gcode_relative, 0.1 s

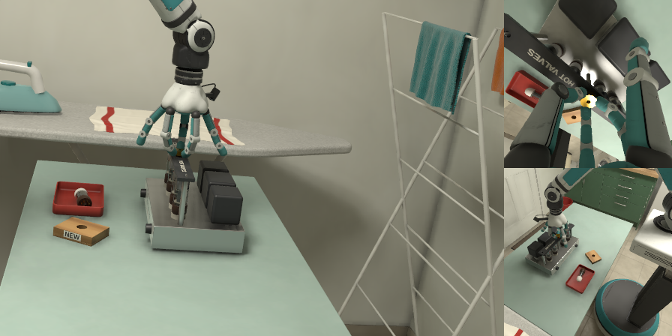R 551 270 176, 0 0 -100, -11 -99 0, 19, tips 0 -17 146, 95 -31 143, 13 12 146, -13 11 145, -89 -29 145. Camera 480 -1260 603, 15 95 -28, 98 -11 14

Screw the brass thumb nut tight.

G91 G1 X0.0 Y0.0 Z0.0 A0.0 B0.0 C-0.6 S3.7
